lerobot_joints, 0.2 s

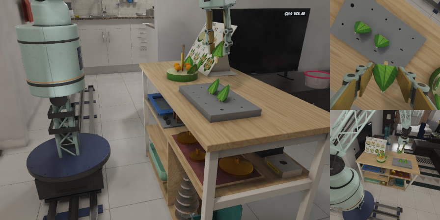R joints 37 44 98 7 32 -70, 713 -491 943, 12 -1 -99, -45 89 -6, 60. Torso joints 165. Camera 218 -1436 1119, 25 88 -40, 96 -27 0
{"j1.pos": 37.2, "j2.pos": 44.4, "j3.pos": 98.3, "j4.pos": 7.2, "j5.pos": 31.9, "j6.pos": -69.8, "grip.pos": 34, "t1.pos": 164.6}

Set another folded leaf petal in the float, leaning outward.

{"j1.pos": 35.2, "j2.pos": 42.2, "j3.pos": 101.8, "j4.pos": 9.3, "j5.pos": 32.7, "j6.pos": -79.0, "grip.pos": 28, "t1.pos": 164.6}
